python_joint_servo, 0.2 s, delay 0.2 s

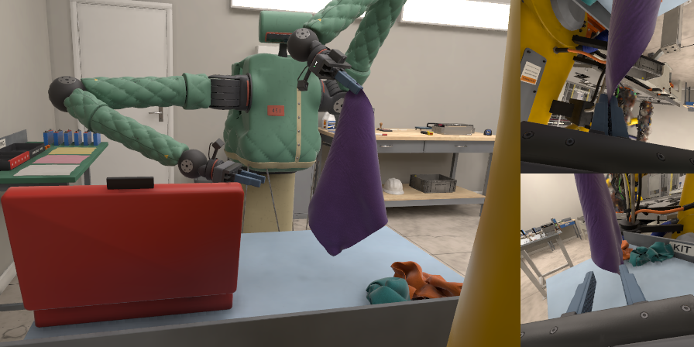R joints 90 79 -119 136 66 11 2, 569 -203 232, 48 87 -15, 88 -48 0, 36. L joints 146 10 -128 119 83 -82 -49, 694 12 502, 70 48 -53, -57 82 0, 2. Torso joints 758. Base. Camera 1623 -450 504, -95 23 -22, 22 97 4
right.servo_j([1.572, 1.381, -2.079, 2.372, 1.146, 0.197, 0.036])
right.gripper.move(0.036)
left.servo_j([2.546, 0.166, -2.241, 2.085, 1.454, -1.440, -0.858])
left.gripper.move(0.002)
torso.move(0.758)
base.move(0.000, 0.000, 0.000)

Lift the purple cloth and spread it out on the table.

left.servo_j([2.546, 0.167, -2.241, 2.086, 1.453, -1.439, -0.859])
left.gripper.move(0.000)
